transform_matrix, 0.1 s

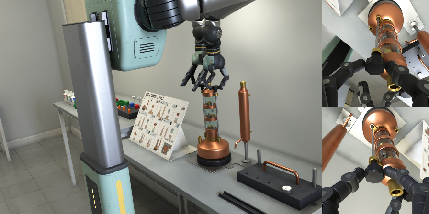R 419 -39 364, 12 16 -98, -70 71 3, 27, tips 0 -24 145, 23 88 141, 0 20 146, -23 80 144. L 424 53 364, -18 -13 -98, 68 -73 -3, 27, tips 0 23 144, 23 -89 140, 0 -22 147, -23 -87 141. Base. Camera -519 -1119 674, 50 83 -26, 83 -54 -11
right matrix: -0.699 -0.704 0.124 0.419 -0.685 0.710 0.164 -0.039 -0.203 0.029 -0.979 0.364; gripper: 0.027; thumb: 0.000 -0.024 0.145; index: 0.023 0.088 0.141; middle: 0.000 0.020 0.146; ring: -0.023 0.080 0.144
left matrix: 0.707 0.684 -0.177 0.424 0.673 -0.729 -0.127 0.053 -0.216 -0.030 -0.976 0.364; gripper: 0.027; thumb: 0.000 0.023 0.144; index: 0.023 -0.089 0.140; middle: 0.000 -0.022 0.147; ring: -0.023 -0.087 0.141
base: 0.000 0.000 0.000

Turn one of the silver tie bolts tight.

right matrix: -0.338 -0.940 0.032 0.419 -0.920 0.338 0.200 -0.040 -0.199 0.038 -0.979 0.364; gripper: 0.026; thumb: 0.000 -0.024 0.144; index: 0.023 0.087 0.142
left matrix: 0.348 0.931 -0.106 0.423 0.912 -0.363 -0.190 0.053 -0.216 -0.031 -0.976 0.365; middle: 0.000 -0.021 0.146
